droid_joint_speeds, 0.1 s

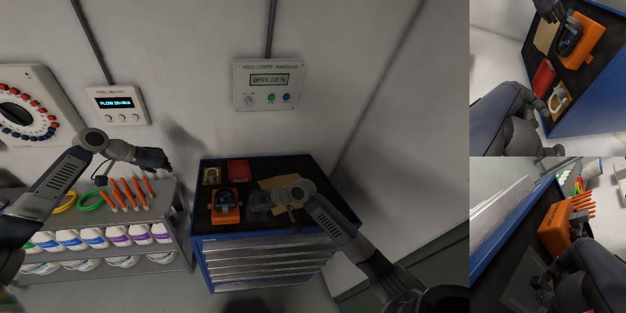R joints 57 45 -78 99 68 -67 -69, 492 -123 25, 42 0 -91, 0 100 0, 2, tips 15 34 124, 16 58 125, 6 45 63, -10 43 56, -22 42 51. L joints 53 76 -66 74 99 -75 -83, 592 246 174, 46 0 -89, 0 100 0, 28, tips 15 -17 124, 15 -76 125, 6 -44 74, -10 -40 67, -21 -39 60. Torso joints 685. Base. Camera 120 -6 599, 79 -6 -62, -8 -100 0

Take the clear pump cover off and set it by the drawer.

[-0.03, 0.03, 0.03, 0.02, 0.01, -0.03, 0.04, 1.00, -0.010, -0.046, 0.010, -0.005, 0.051, 0.010, 0.000, 0.000, 0.000, 0.000, 0.000, 0.000, 0.000, 0.000, 0.000, -0.37, -0.09, -0.07, -0.12, -0.21, 0.24, 0.15, 0.71, 0.000, 0.000, 0.000, 0.000, 0.000, 0.000, 0.000, 0.000, 0.000, 0.000, 0.000, 0.000, 0.000, 0.000, 0.000, 0.000, 0.000, 0.000, 0.00]
